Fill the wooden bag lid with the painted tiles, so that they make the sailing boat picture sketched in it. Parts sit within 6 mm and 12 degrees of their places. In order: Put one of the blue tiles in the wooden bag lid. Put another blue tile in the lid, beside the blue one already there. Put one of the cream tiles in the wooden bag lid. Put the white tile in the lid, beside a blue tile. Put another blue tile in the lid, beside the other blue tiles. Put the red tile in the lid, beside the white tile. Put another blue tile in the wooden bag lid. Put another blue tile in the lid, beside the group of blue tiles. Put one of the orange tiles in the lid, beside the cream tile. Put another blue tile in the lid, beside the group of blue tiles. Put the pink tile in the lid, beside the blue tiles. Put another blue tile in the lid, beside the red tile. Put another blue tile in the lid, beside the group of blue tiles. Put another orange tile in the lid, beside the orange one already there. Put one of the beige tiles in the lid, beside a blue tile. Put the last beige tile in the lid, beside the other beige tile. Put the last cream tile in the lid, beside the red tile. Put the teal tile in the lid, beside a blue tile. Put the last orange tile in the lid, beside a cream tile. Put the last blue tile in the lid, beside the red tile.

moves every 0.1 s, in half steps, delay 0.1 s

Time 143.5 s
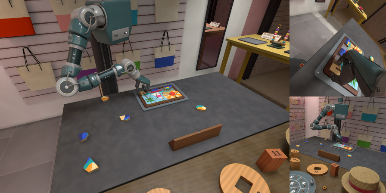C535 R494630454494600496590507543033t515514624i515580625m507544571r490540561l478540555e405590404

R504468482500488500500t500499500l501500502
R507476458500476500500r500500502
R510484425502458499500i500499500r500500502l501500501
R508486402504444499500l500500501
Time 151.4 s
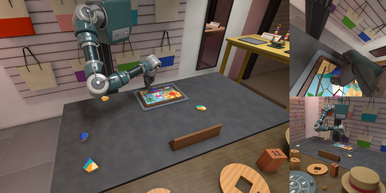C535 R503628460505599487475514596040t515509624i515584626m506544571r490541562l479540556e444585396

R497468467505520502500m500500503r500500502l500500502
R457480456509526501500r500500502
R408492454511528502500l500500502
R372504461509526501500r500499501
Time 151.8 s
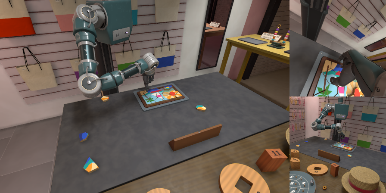C535 R494623451502600493491507599040t515509624i515584626m506544574r490541565l478540558e429581390

R359510472507520502500r500499501l500500501
R359516483504516501500
R361516484503514501500l501499501
R360518487503512501500
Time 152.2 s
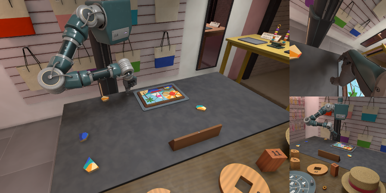C535 R465626446501600497505503600040t515509624i515584626m506544574r490540566l478539559e396567386

R360518487504510501500
R373520489504508501500
R393518490503508501500
R428512495
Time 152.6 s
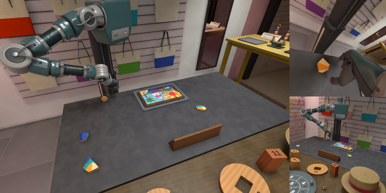C535 R439630444500600499511500599040t515509624i515584626m506544574r490540566l479539560e377542386

R461506498
R487504500
hold
hold
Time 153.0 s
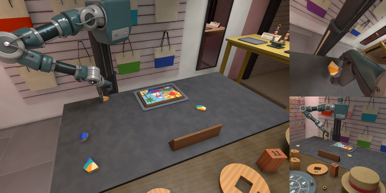C535 R433631443500600500512500599040t515509624i515584626m506544574r490540566l479539560e376537386

R503500501500502500500
hold
R501500502
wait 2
R501504504t500505500i500496500
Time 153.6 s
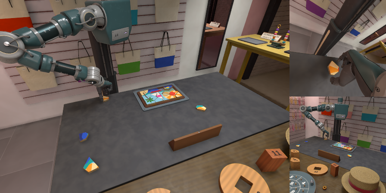C535 R434631443500600500513500599040t515509624i515584626m506544574r490540566l479539560e376537386

R502510506
R502518506i500496500
R499522504t500504500i500495500
R501518504i500495500
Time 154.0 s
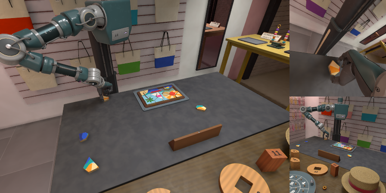C535 R434634443500600500513500599033t515514624i515580626m506544574r490540566l479539560e376539386

R501512502t500503500i500495500
Rt500504500i500494500
Rt500504500i500494500
Rt500499500i500499500
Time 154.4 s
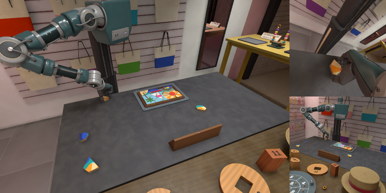C535 R434636443500600500513500599027t515517625i515574626m506544574r490540566l479539560e376541386

Rt500504500i500495499m500500499r500500499l500500499
R501492502t501507499i501492498m500500497r500500497l500500498
R501482504l501500497
R503468503t501509499m500500497r500500497
R508460504t500509499m500500497r500500497l501501497
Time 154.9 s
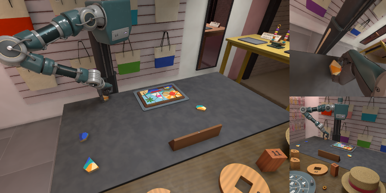C535 R434634443500600500513500599026t515517624i515573625m506544572r490540564l479539558e376540386

R528464503m500500497
R553476501t500508499m500500497r500500497l500500498
R591484500i500492499m500500497l500500498
R622488498501502502500
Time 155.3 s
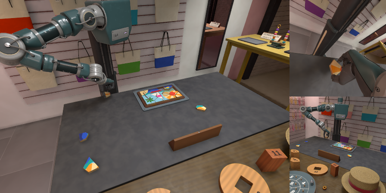C535 R441627443500600500513500599026t515518624i515573625m506544568r491540560l479539555e379545385

R641488498m500500497r499501498e585618494
R647488498500504500500
R645488499m500501498l500501499
R644490499
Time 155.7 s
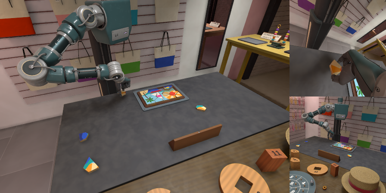C535 R470625442500600500515500599026t515518624i514573625m506544565r490540558l479540553e400568385

R646492500499504498500r500502499l500501499
R647492502
R647492502499504498500
R645494503499504498500
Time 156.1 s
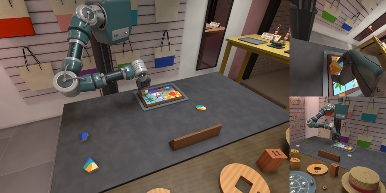C535 R500623442500600500517500599026t515518624i514573625m506545564r490542558l478541552e428579388

R644498507499506498500
R635504513499506498500
R597518530499508498500
R553534543499510498500
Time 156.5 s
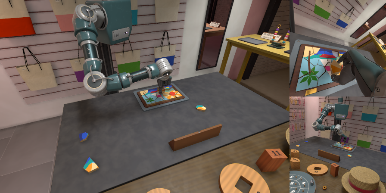C535 R530623444499600500520500598026t515518624i514573625m506545564r490542557l478541552e452581395

R513534538499508498500
R493522522
R489510510499502498500
R495504504
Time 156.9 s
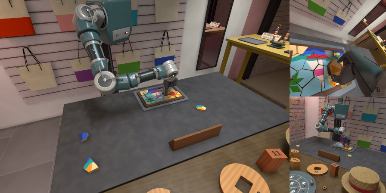C535 R532629450500600500525500597026t515518624i514573625m506545564r490542557l478541552e453584399

R499502503t499508499i502492499
hold
hold
hold
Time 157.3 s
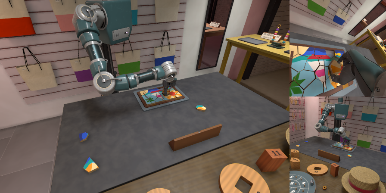C535 R532629450500600500525500597026t514518624i516573625m506545564r490542557l478541552e452584399

hold
R501502502499500503500
R501504502
R499508504499498503500
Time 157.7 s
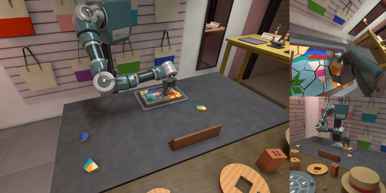C535 R532629450499600500525500597026t514518624i516573625m506545564r490542557l478541552e453584399

R499510504
R499508503
R501504502498500501500t502508499
R500504506488502502500
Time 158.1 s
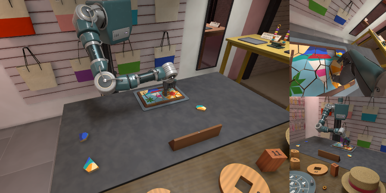C535 R532631450498600499524501597026t514518624i516573625m506545564r490542557l478541552e453584399

R501506508479500505500
R501506510475500507500
R503506509475500507500
R501504508484500503500
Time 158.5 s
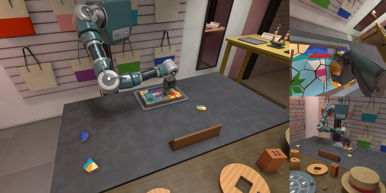C535 R532632450495599485524515596026t515518624i516573625m506545564r490542557l478541552e457583400

hold
hold
hold
Rt500506499i500494499
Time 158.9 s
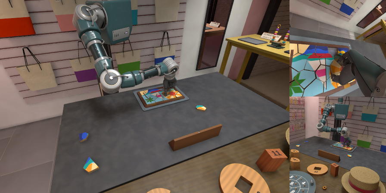C535 R532633451494598481524520595026t515518624i516573625m506545564r490542557l478541552e459583401

Rt500502500i500498500
Rt500499500i500501500
Rt500499500i500501500
Rt500498500i500502500
Rt500497500i500502500
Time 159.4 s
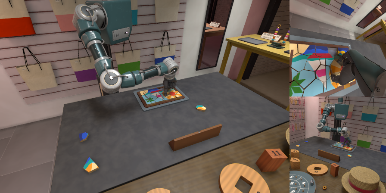C535 R532633451494598481524520595028t515516625i515575626m506545564r490542557l478541552e459583401

R499494504t500495500i500506500m500500502r500499501l500500501
R499486504i500506500m500499505r500500503
R501476502498500501500m500500506r500499504l500498505
R497468497t500499500m500500506
